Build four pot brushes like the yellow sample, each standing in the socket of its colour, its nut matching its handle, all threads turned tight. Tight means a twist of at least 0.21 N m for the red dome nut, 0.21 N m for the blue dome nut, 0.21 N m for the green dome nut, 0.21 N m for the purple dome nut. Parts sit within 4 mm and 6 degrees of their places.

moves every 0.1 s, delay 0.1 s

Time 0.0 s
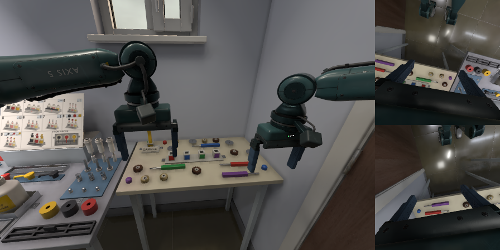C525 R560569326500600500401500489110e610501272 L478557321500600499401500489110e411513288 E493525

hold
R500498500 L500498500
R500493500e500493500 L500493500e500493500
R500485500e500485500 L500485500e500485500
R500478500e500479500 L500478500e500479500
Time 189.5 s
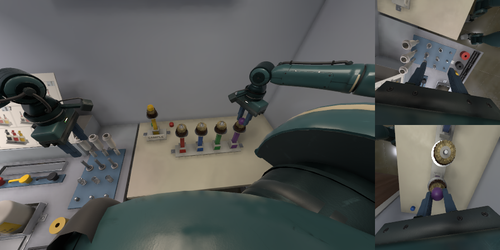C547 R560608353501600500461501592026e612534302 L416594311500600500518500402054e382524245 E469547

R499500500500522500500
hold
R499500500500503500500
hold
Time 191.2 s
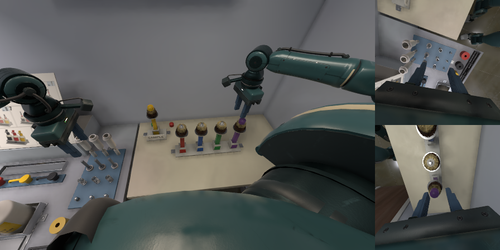C547 R552597356502600500474501597041e610537306 L416593311500600500518500402054e382524245 E469547

R464510517502468495500e471527530
R464512517503465495500
R465511517504464496500
R465512517504465497500
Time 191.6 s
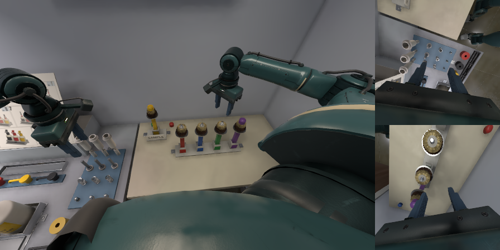C547 R537601363508600505433502574052e598549319 L416594311500600500518500402054e382524245 E469547

R465512517505465497500
R464512517506464498500
R464511517506464499500
R463511517506465499500
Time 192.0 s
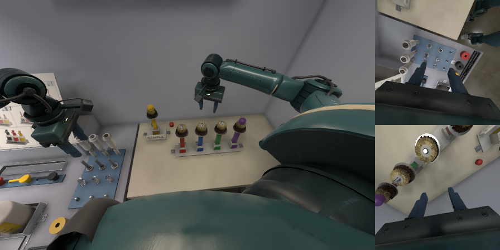C547 R522606371506599515405501530052e586556326 L416594311500600500518500402054e382524245 E469547

R462512517506465500500
R462512517506464501500
R463511516505464501500
R462512516505464502500e480504507
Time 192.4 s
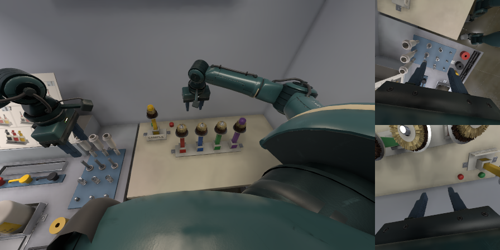C547 R506611378495597523402501478052e577561330 L416594311500600500518500402054e382524245 E469547

R463514515505465503500e482505505
R466520513505465504500e483508503
R469528512505466504500e483511501
R473536511504471504500
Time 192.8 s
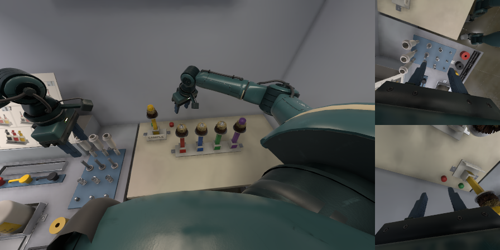C547 R491618384479595523426500432052e568563333 L416594311500600500518500402054e382524245 E469547

R477541510503477503500
R484536508501487502500
R489528505500495501500
R494518503
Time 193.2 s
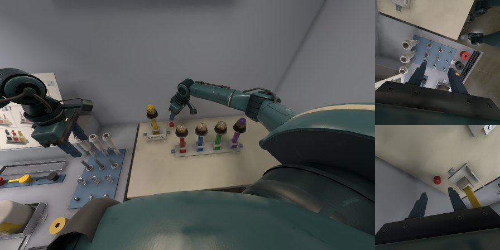C547 R482634388470594518448500414052e558570332 L416594311500600500518500402054e382524245 E469547

R498509502
R500503501
hold
hold
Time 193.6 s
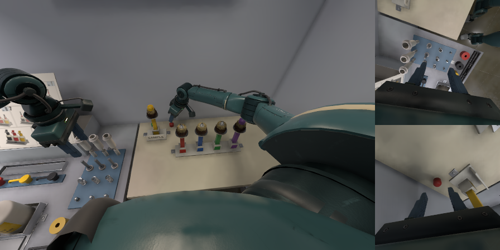C547 R481638389469593518449500414052e555572332 L416594311501600500518500402054e382524245 E469547

hold
R499505501
R496512502
R493520503
R492526505
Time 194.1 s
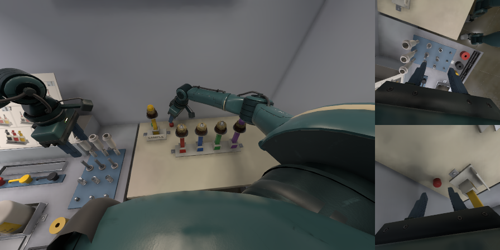C547 R480640389469593518448500414052e553573332 L416594311501600500518500402054e382524245 E469547

R492528505
R493525504
R495518503
R496511502
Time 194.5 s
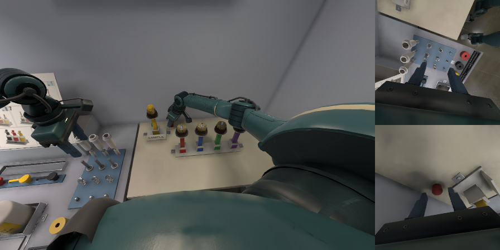C547 R477651391469593518449500414052e544577330 L416594311501600500518500402054e382524245 E469547

R498505501
hold
hold
R501500500500500500462
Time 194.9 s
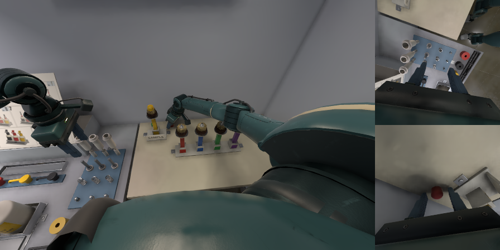C547 R476654392469593518449500414052e541578329 L416594311501600500518500402054e382524245 E469547

hold
hold
hold
hold
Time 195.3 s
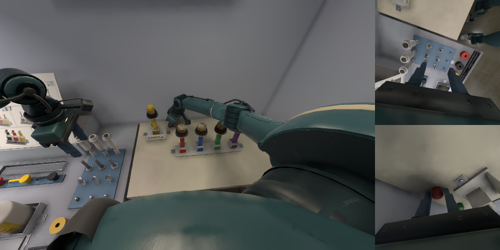C547 R476654392469593518448500414028e541578329 L416594311501600500518500402054e382524245 E469547

hold
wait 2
R501496500
R503490498
R507476495500498500500
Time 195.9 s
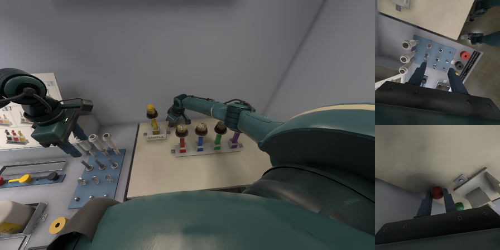C547 R476653392469593518449500414027e542578329 L416594311501600500518500402054e382524245 E469547

R511464491500494500500e533485508
R513455488500485500500
R513453483500476500500
R511455477499469500500
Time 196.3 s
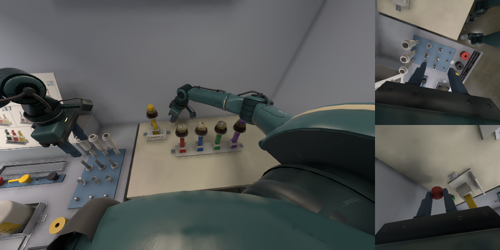C547 R481637387467593514462500408027e554572332 L416593311501600500518500402054e382524245 E469547

R510459472499466500500
R509462469499465500500
R509464467500464500500
R509464466500464500500
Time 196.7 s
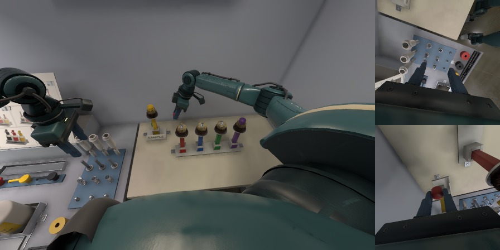C547 R485620376464593496510500400027e564565333 L416593311501600500518500402054e382524245 E469547

R509464465499464500500
R509463465499464500500e506484503
R510464465499465500500
R511463465499466500500
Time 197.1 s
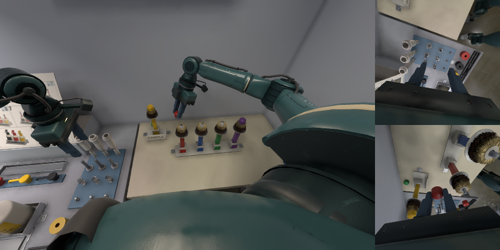C547 R489605361471593479558499418027e569560333 L416593311501600500518500402054e382524245 E469547

R510466467499469500500
R509479473499477500500
R506498480499487500500
R503513488
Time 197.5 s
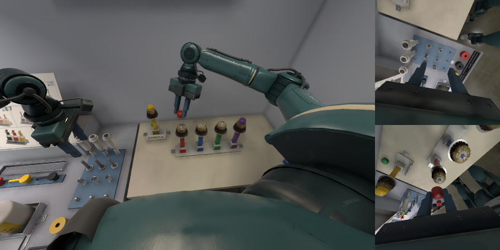C547 R493594348481593468584499446027e570556334 L416594311501600500518500402054e382524245 E469547

R501520494500498500500
R500517498
R500509500
hold
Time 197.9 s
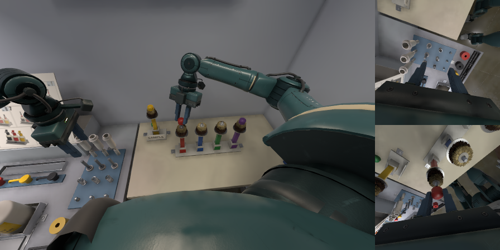C547 R493601346482593468586499448027e571558333 L416594311501600500518500402054e382524245 E469547

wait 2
R500501500
R500503500
R500506500
R500507500
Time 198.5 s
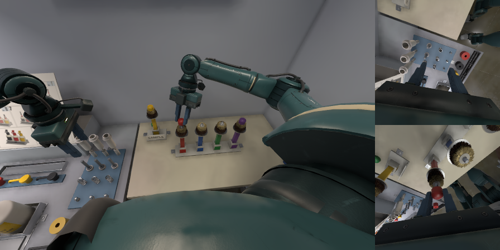C547 R493602346482593468586499448027e571559333 L416594311501600500518500402054e382524245 E469547

R500508500
R500507500
R500504500
hold
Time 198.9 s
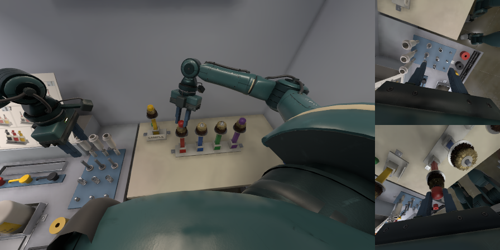C547 R493605346482593468586499448027e572560332 L416594311501600500518500402054e382524245 E469547

hold
R500502500
R500503500500500500510
hold
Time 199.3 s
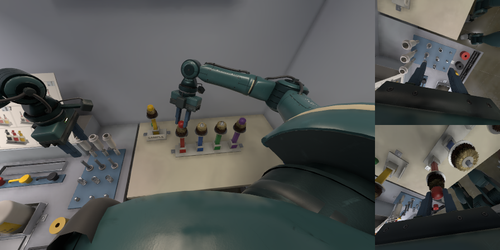C547 R493606346482593468586499448028e572560332 L416594311501600500518500402054e382524245 E469547

hold
hold
R500500500501500499500
R500501500506500497500
R500501500512500494500
